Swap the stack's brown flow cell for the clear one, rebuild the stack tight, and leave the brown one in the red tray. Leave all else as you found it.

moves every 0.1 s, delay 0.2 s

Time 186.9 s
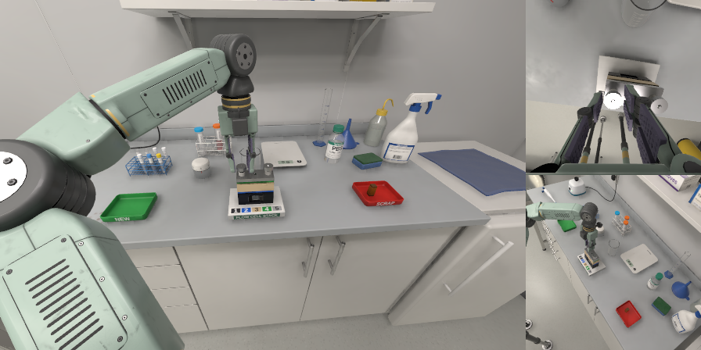C535 R485569359500600500594500533033e433537291

R500500500500446500500e500500500
R500500500500445500500e500499500
R500500500500446500500e501497498
R500500500500446500500e502494496
R500500500500450500500e501497499
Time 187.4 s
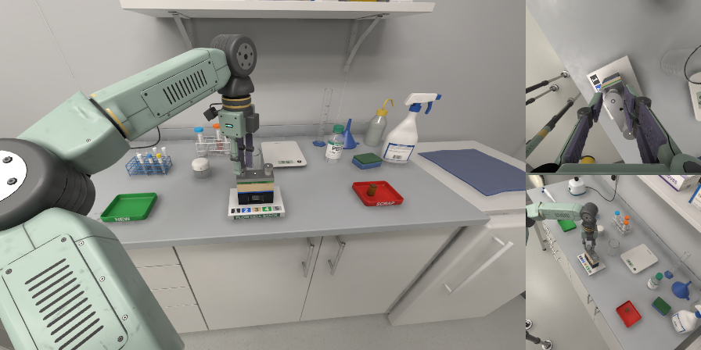C535 R485569359500600500525500597033e434537291

R500499500500467500500
R500500500500487500500
hold
hold
R500500500500503500486
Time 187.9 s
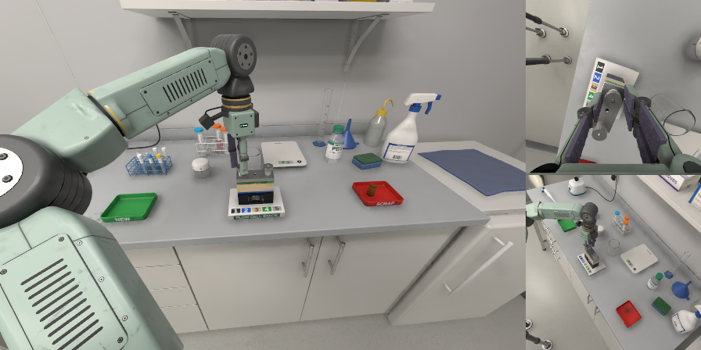C535 R485569359500600500458500591033e434535290

R500500500500508500500
R500500500500525500500e497512508
R500500500500543500500
R500500501500553500500
R500500501500554500500
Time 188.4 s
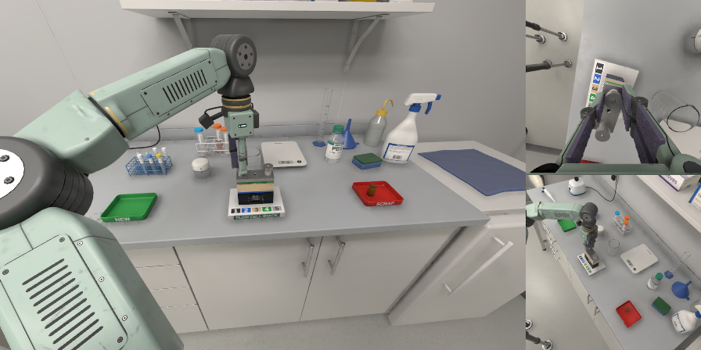C535 R485569359500600500472500596025e433537292

R500500501500555499494
R500500500500555499500e499509506
R500500500500555500500
R501500500500554500500e501499500
R501500500500555500500
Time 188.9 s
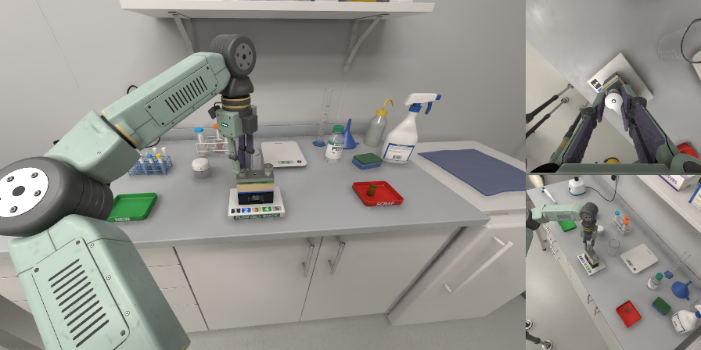C535 R485569359500600500571500571024e432546297

R501500500500555500500e500497498
R500501500500555500500
R500501500500555500500e500497498
R500500500500554500500
R500500500500555500500e500497498
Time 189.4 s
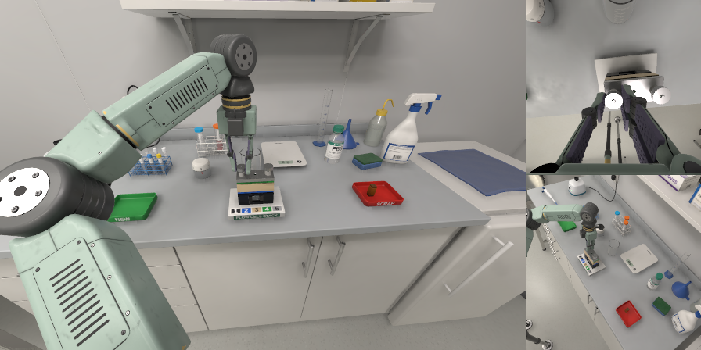C535 R485569360500600500599500489024e432546297

R500500500499554500500e500500500
R500500500500555500500e500497498
R500500500500556500500e500502501
R500500500500555500500e500498498
R500500500500555500500e500502501
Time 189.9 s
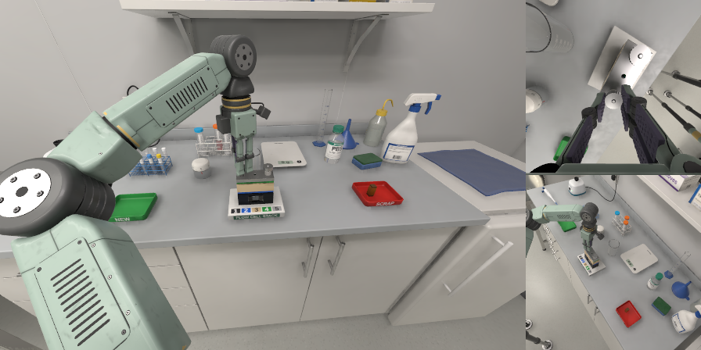C535 R485569359500600500546500411024e432546297

R500500500500554500500e500499499
R499500500500555500500e500502501
R499500500500555500500e500498499
R499500500500555500500e500501501
R499500500500555500500e500498499
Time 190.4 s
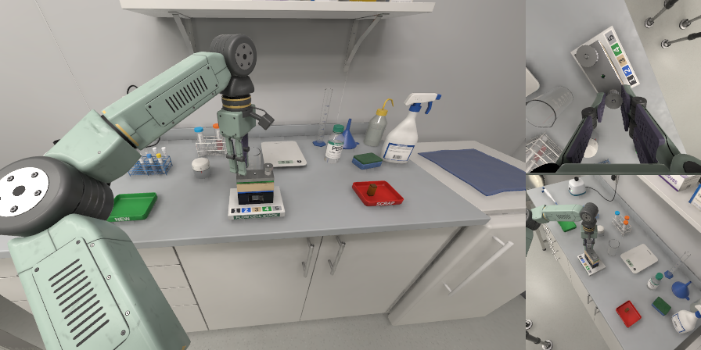C535 R485569359500600500451500413024e432546297

R499500500500554500500e500501501
R499500500500554500500e500498499
R500500501500555500500e500502501
R500500501500551500500
R500500501500532500500
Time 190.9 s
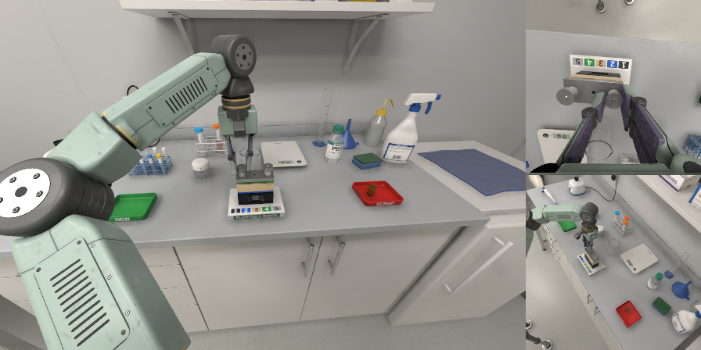C535 R485569359500600500400500504024e432546297

R500500501500512500500
hold
hold
R500500501501498500510
R500500501501493500509
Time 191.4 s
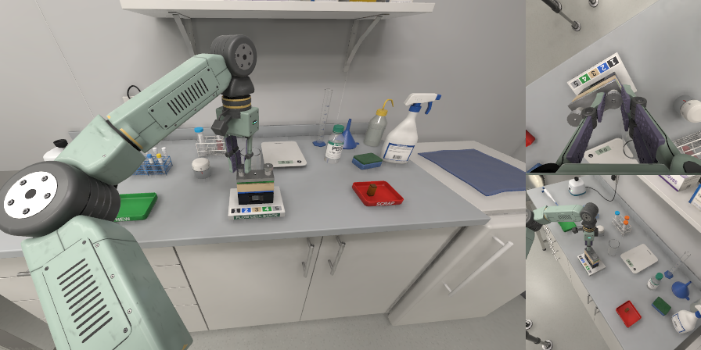C535 R485569359500600499409500541024e432548299

R500500501500475500500
R500500500500456500500
R500500499500446500500
R500500499500445500500e502480486
R500500500500445500500
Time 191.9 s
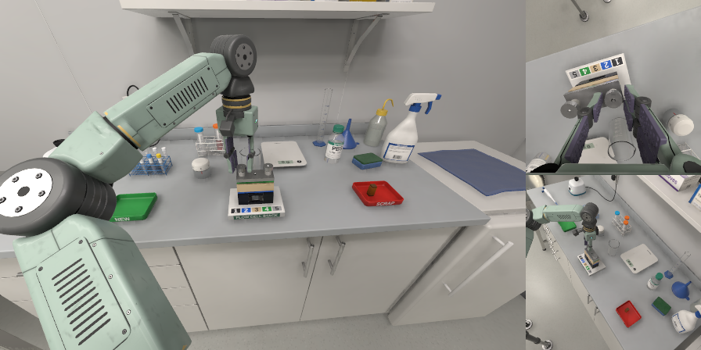C535 R485569359500600500400500509033e432545297

R500500500500446500500
R500500500500446500500e501493495
R499500500500445500500e499502501
R500500500500445500500e499502501
R500500500500445500500e499502501
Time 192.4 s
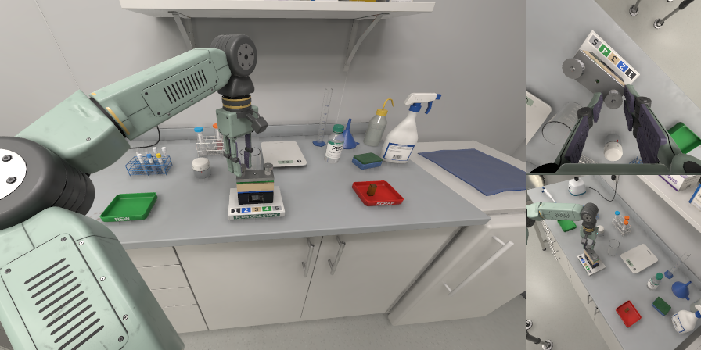C535 R485569359500600500446499416033e434537292

R500500500500445500500e500498498
R500500500500445500500e500500500
R500500500500446500500e500499499
R500500500500445500500e500501501
R500500500500445501500e500502502
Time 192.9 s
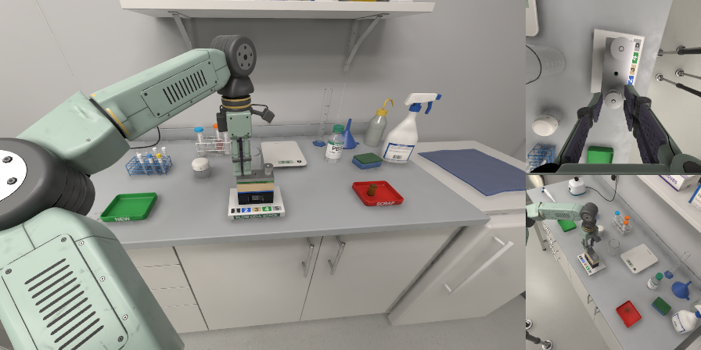C535 R485569359500600500541500409033e434537291

R500500500500446500500e500500500
R500500500500445500500e500499499
R499500500500445500500e500498498
R500500500500444500500e499502501
R500500500500444500500e500501501
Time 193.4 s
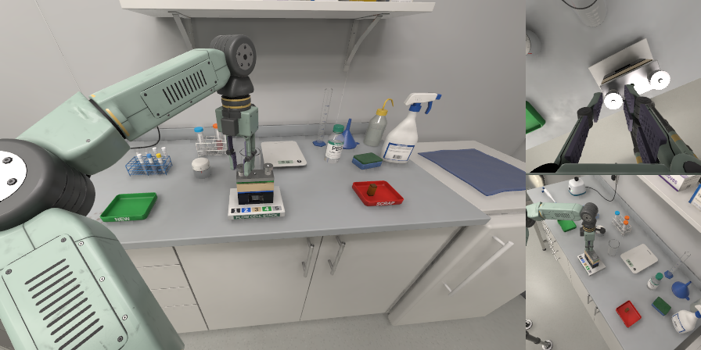C535 R485569359500600500597500474033e434537291

R500500500500445500500e500501502
R500500500500446501500e501497499
R500500500500445500500e501499500
R500500500500445500500e500501501
R500500500500444500500e500500500
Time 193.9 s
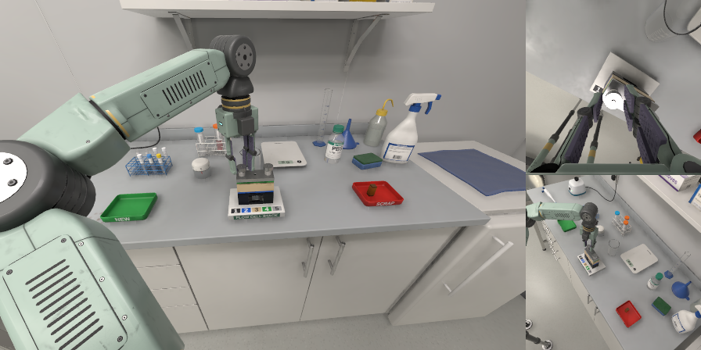C535 R485569359500600500568500573033e434537291

R500500500500445500500e500502502
R500500500500445500500e501498498
R500500500500449500500
R500500500500468500500
R501499500500487500500
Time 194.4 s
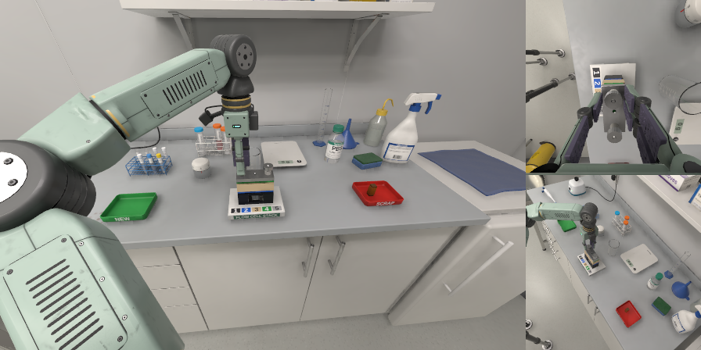C535 R485569359500600500484500599033e434537291

R500500500
hold
R500500500500501500485
R500500500500502500500
R500500500500507500500
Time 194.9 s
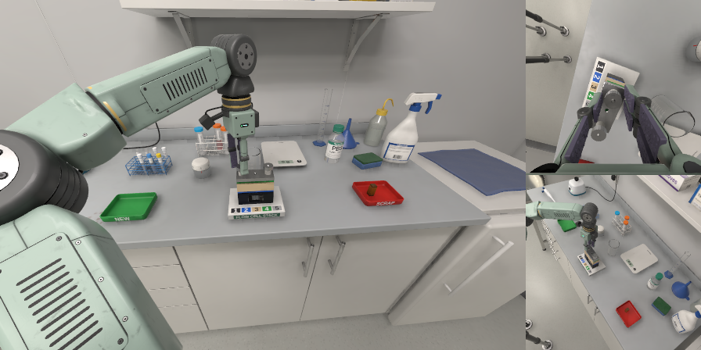C535 R485569359500600500457500590033e435534289

R500500500500525500500
R500500500500543500500
R500500500500552500500e495521514
R500500500500555500500
R500500500500556499500
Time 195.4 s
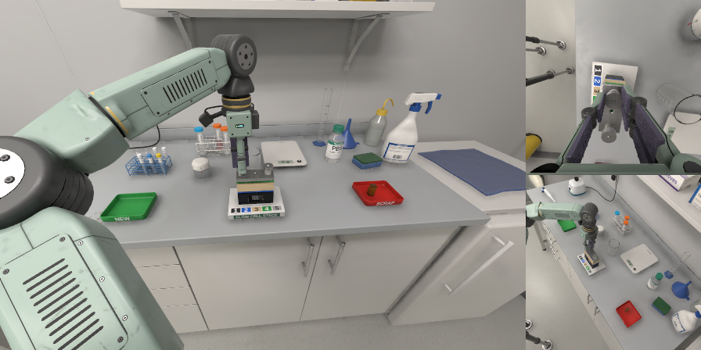C535 R485569359500600500498500600024e433539293

R500500500500554499500
R500500500500554500500e499506504
R500500500500555500500e500501501
R500500500500555500500e500498498
R500500500500554500500e500501500
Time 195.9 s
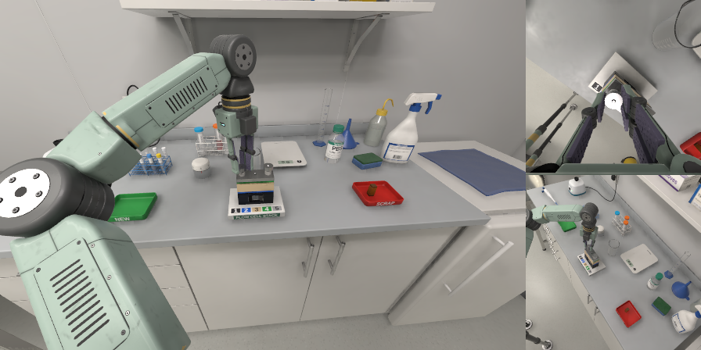C535 R485569359500600500577500564024e432546297

R500500500500554500500e500499499
R500500500500554500500e500500501
R500500500500555500500e500498499
R500500500500556500500e500501501
R500500500500556500500e500499499
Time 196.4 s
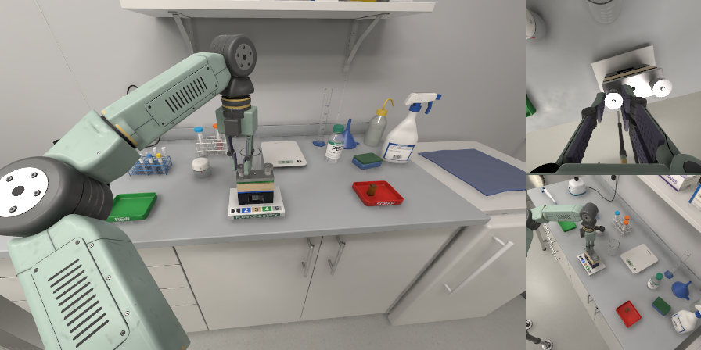C535 R485569359500600500596500472024e432546297

R500500500500555500500e500501501
R500500500500555500500e500499499
R500500499500554500500
R500500499500555500500e500500500
R500500500500555500500e500501501
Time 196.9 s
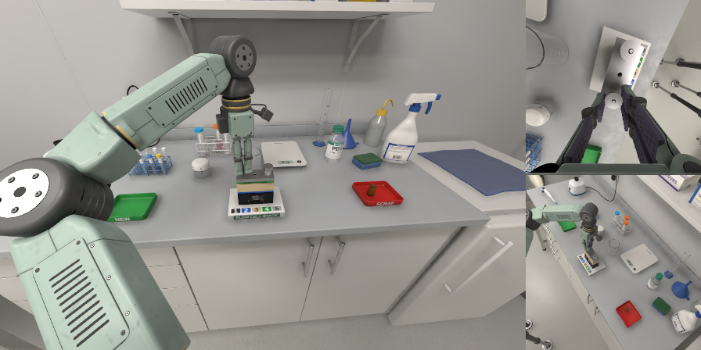C535 R485569359500600500519500402024e432546297

R500500500500555500500e501497499
R500500500500554500500e500501501
R500500500500554500500e500498499
R499500500500555500500e500502501
R499500500500555500500e501498499
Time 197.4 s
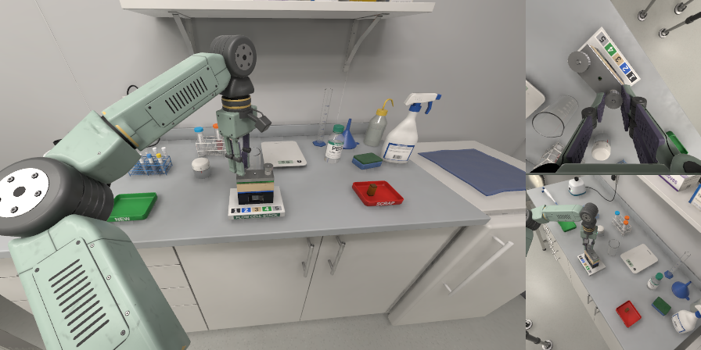C535 R485569359500600500436500423024e432546297

R499500500500554500500e500502501
R500500500500554500500e500505504
R500500500500550500500e500501501
R500500500500534500500
hold
